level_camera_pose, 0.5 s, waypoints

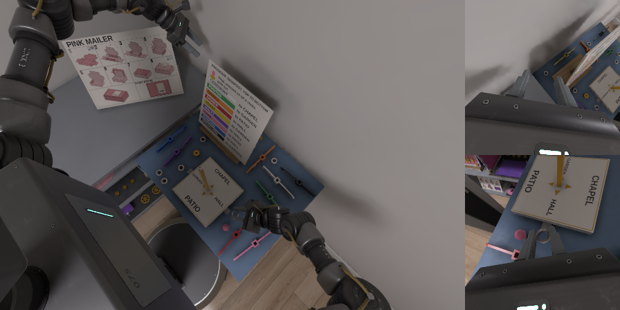R 29 899 122, -67 71 20, 29 0 96, 26. L -126 646 721, 64 77 -7, -10 0 -99, 50. Base. Camera 961, 2 92 38, 100 -2 0
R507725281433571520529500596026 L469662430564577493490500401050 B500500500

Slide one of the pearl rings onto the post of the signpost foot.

R493679293437571531545500590000 L468662430
